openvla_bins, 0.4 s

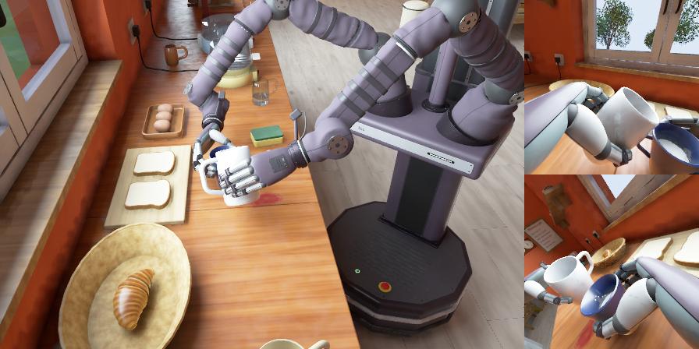R -97 -32 1123, 60 67 -43, -78 39 -48, 72, tips 15 -1 140, 21 87 141, 4 86 140, -12 85 136, -27 85 121. L -56 4 1004, -61 33 72, 70 -21 68, 80, tips 17 4 140, 21 -90 141, 4 -91 141, -13 -91 136, -27 -88 120. Camera 737, -2 -79 -62

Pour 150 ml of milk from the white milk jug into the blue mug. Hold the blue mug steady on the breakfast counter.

128 128 128 128 128 128 127 128 128 128 128 128 128 128 128 128 128 128 128 128 128 128 133 133 118 139 113 129 145 128 128 128 128 128 128 128 128 128 128 128 128 128 128 128
